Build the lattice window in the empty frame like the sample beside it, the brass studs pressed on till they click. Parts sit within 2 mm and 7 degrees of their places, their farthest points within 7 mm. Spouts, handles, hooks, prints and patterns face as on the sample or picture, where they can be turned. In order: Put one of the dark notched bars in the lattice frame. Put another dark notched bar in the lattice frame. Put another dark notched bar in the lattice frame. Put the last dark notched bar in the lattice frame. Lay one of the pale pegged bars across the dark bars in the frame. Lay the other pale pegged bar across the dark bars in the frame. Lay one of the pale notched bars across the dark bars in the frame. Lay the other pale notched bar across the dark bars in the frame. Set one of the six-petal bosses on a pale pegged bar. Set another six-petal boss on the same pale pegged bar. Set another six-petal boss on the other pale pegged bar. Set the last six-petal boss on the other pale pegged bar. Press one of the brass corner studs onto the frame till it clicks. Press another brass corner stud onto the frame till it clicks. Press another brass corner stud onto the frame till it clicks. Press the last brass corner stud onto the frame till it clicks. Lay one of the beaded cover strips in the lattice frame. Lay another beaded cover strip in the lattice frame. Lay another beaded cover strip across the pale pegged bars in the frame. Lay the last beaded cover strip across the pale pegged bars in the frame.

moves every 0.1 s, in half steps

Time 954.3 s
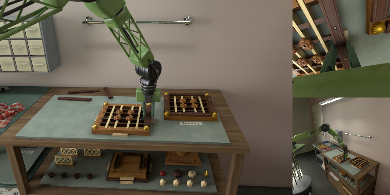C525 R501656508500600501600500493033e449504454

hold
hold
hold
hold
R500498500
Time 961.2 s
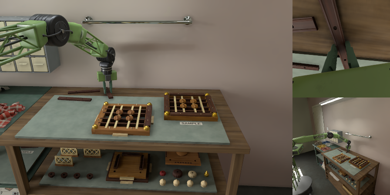C525 R440663593500600492595503531024e402549501

R500482500
R499462497
R501440485500502500500
R501434465500506500500
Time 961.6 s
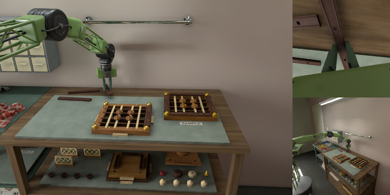C525 R440656592500600492595502531024e402541500

R502444439502508501500
R503462418503510499500
R503480404501514498500
R502492397500514500500
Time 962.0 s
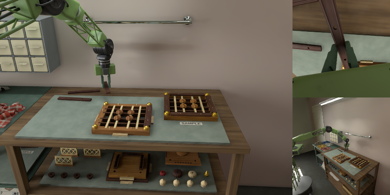C525 R441648576500600494597501523024e404515494

R504498393502514501500
R506500392503514499500
R505498392503514499500
R505500392502516501500
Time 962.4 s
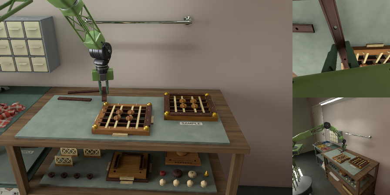C525 R441647553500600497599500513024e408498485

R505500392502516501500
R504500393500514500500
R504498393500514500500
R505498396503514499500
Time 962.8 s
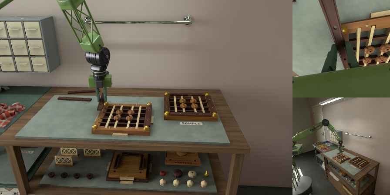C525 R442647530500600499600500502024e413486477

R505504405503512499500
R504506422502510501500
R502516448499508502500
R501524474
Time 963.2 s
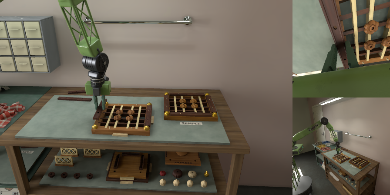C525 R443649513500600501600500494024e418481471

R498522490
hold
hold
hold
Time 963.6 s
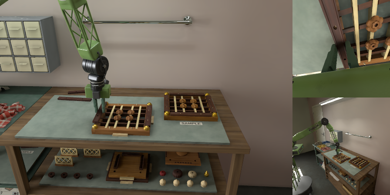C525 R443652511500600500600500494024e418482472

R501508503
R502514501
R502520501
R500522500
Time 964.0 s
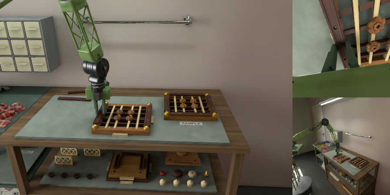C525 R443654512500600500600500494024e419485472

R500524500
R500528500
R500522500
hold
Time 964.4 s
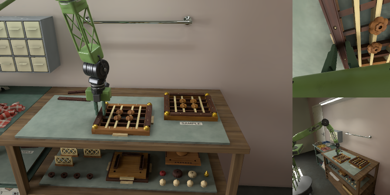C525 R443655512500600500600500494024e419486473

hold
R500512500498502499510
R500504500498502499508
R500500500500500500500
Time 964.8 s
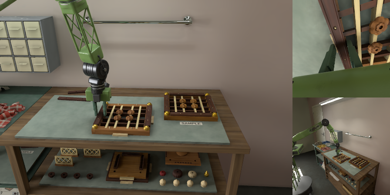C525 R443656512500600500600500493033e419486473

hold
hold
hold
hold
hold
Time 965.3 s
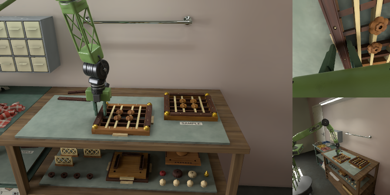C525 R443656512500600500600500494033e419486473

R500486500
R497472501
R489470510500492500500
R480480524500482500500
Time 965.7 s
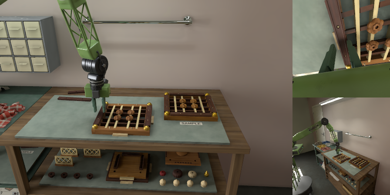C525 R442651513500600500600500498033e418482472

R469490538500472500500
R461492546500464500500
R458496551500462500500
R457500553500462500500
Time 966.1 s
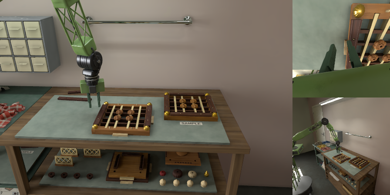C525 R433649523500600500597500523033e410482476

R458502551500462500500
R456500550500462500500
R456500550500462500500
R457498553500462500500
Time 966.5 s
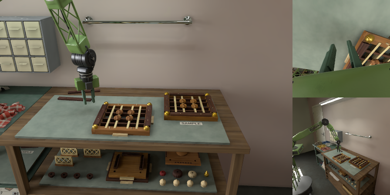C525 R424649534500600500587500550033e402485482

R458500551500462500500
R457500553502462501500
R456500550502462501500
R456500550500464500500
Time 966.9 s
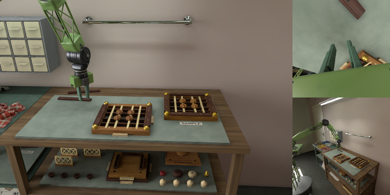C525 R415649545500600500569500572033e394488487

R456502550500464500500
R456502552500462500500
R458500551502462501500
R458498551502462501500
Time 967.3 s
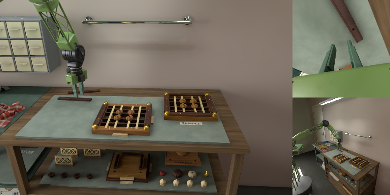C525 R406649556500600500547500589033e386492491

R458500551500462500500
R456502550500462500500
R460510547500466500500
R467518542500470500500
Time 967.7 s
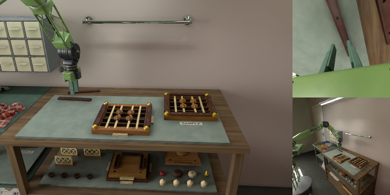C525 R397650567500600500521500598033e379497496

R476530528502480501500
R488534512502490501500
R498520504
hold
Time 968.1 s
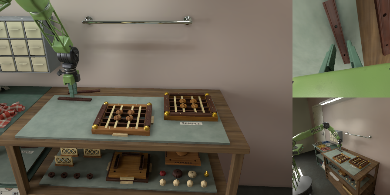C525 R395656570499600500514500599033e377503499

hold
R501500498
R501504498
R501514498
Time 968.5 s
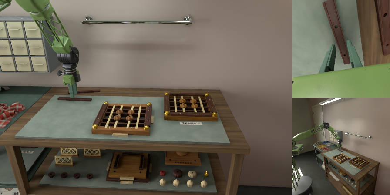C525 R395656569499600500514500599033e378503499

R501524498501498498500
R503530499
R500526500500500500500
R500514500
